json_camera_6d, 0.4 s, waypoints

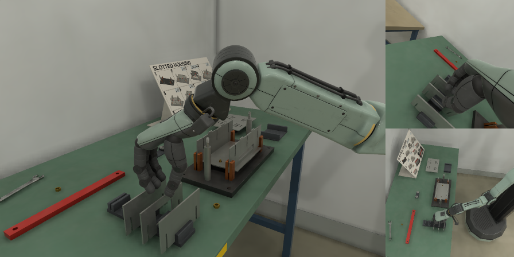R -63 113 539, -3 94 35, -91 -17 37, 18, tips 19 38 149, 28 75 149, 5 75 149, -16 75 146. Base. Camera 390, -2 -94 -33
{"arm": {"position": [-0.063, 0.113, 0.539], "rotation": [-0.406, 0.306, -0.861, -0.913, -0.171, 0.370], "gripper": 0.018, "thumb": [0.019, 0.038, 0.149], "index": [0.028, 0.075, 0.149], "middle": [0.005, 0.075, 0.149], "ring": [-0.016, 0.075, 0.146]}, "base": [0.000, 0.000, 0.000]}

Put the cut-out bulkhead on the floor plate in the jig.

{"arm": {"position": [-0.061, 0.143, 0.549], "rotation": [-0.406, 0.306, -0.861, -0.913, -0.171, 0.370], "gripper": 0.018, "thumb": [0.019, 0.038, 0.149], "index": [0.028, 0.075, 0.149], "middle": [0.005, 0.075, 0.149], "ring": [-0.016, 0.076, 0.146]}, "base": [0.000, 0.000, 0.000]}
